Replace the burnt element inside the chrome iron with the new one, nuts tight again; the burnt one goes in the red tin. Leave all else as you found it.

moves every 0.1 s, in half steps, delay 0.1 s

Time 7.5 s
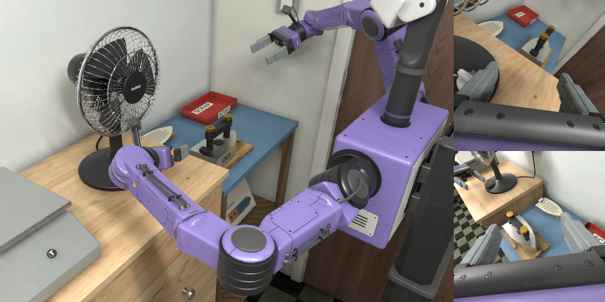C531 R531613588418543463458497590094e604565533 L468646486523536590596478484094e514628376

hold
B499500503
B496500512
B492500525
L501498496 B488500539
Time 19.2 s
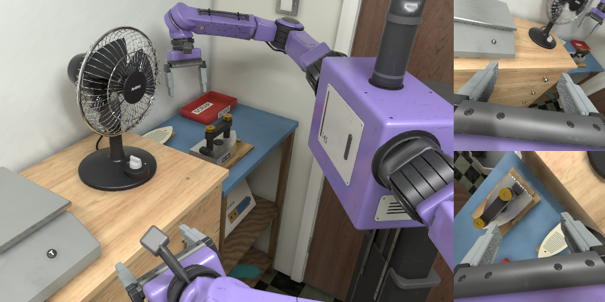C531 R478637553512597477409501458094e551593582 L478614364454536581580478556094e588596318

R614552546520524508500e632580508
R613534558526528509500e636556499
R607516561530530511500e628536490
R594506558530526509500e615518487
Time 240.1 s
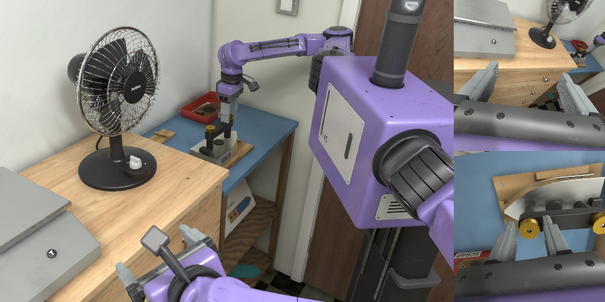C531 R509662567499600500463500407042e591597582 L479614364453536581580478556094e588596318

R500500500500354500500e500528498
R500500500502354500500
R500500500502354500500
R500500500502354500500
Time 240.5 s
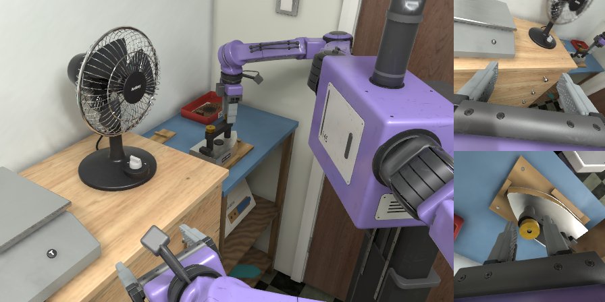C531 R509662567500600500539500408042e592601582 L479614364453536581580478556094e588596318

R500500500500354500500
R500500498500354500500
R500500500500354500500e504528497
R500500500500354500500
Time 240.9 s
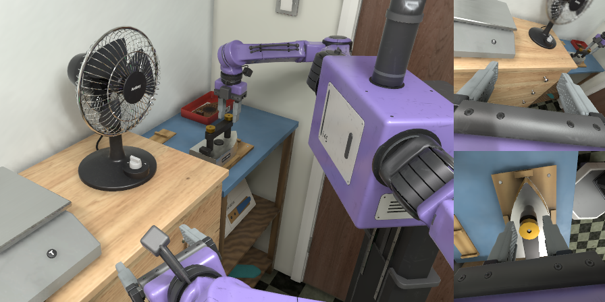C531 R509662566500600500592500462042e592604582 L479614364453536581580478556094e588596318

R500500500500354500500
R500498500500354500500
R500500500500354500500
R500500500500366500500e501526496
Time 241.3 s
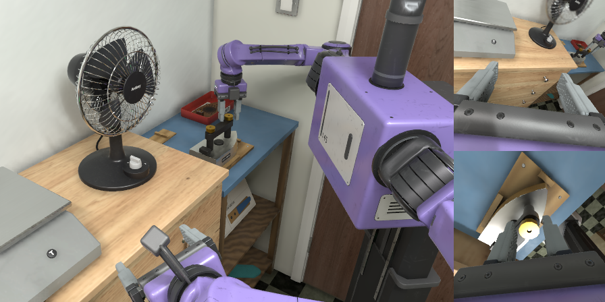C531 R509662566500600500593500538042e591609581 L479614364453536581580478556094e588596318

R500500500500390500500
R500500500500422500500
R500500500500454500500
hold
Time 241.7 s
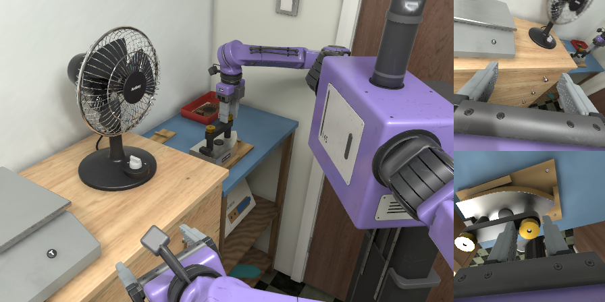C531 R509662566500600500557500582042e591612581 L479614364453536581580478556094e588596318

hold
hold
hold
R500500500500500500460
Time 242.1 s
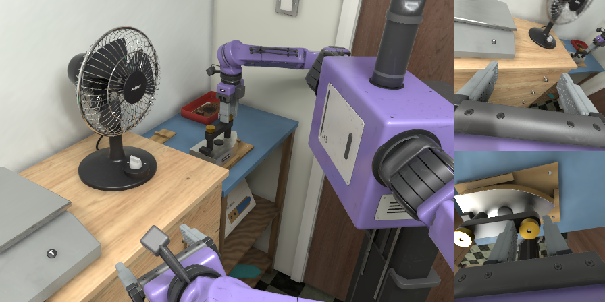C531 R509662566500600500552500585042e591612581 L479614364453536581580478556094e588596318

R500500500500500500460
R500500500500500500473
hold
R500500500500516500500
R500500500500544500500
